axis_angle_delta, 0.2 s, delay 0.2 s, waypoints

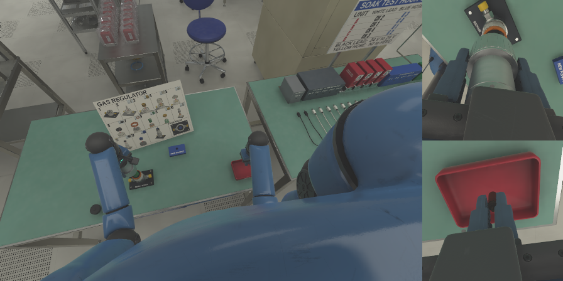R 342 -329 71, 0 0 -100, -17 -99 0, 11. L 487 198 175, 0 0 -100, 66 -75 0, 58. Base. Camera 92 -26 916, 45 -19 -87, -39 -92 0

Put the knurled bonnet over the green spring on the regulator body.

right position: 0.0 0.0 0.0; rotation: -0.66 -0.01 0.75 0.5; gripper: 0.0
left position: 0.1 -0.5 -0.3; rotation: 0.02 0.06 1.00 2.0; gripper: 4.8
base: 0.0 0.0 0.0
